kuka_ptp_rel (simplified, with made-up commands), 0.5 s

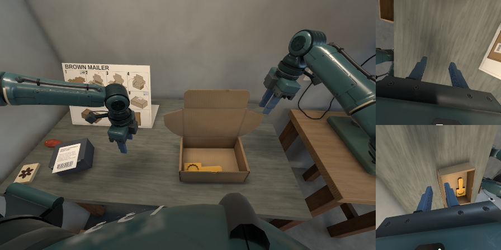R joints 76 16 -56 57 71 -104 -70, 588 -127 240, -6 16 -99, -96 -26 2, 29. L joints 101 64 -123 114 81 -75 -28, 389 332 128, -3 15 -99, 98 19 0, 53. Torso joints 379. Base. Head 15 46. Camera 107 21 589, 67 18 -72, 26 -96 0

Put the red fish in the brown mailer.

R: PTP_REL {A1 0.02, A2 -0.06, A3 -0.02, A4 -0.18, A5 -0.02, A6 0.04, A7 -0.10}
L: PTP_REL {A1 0.70, A2 14.74, A3 0.40, A4 -8.06, A5 -4.47, A6 -2.13, A7 -22.13}
L: GRIP(60.5)
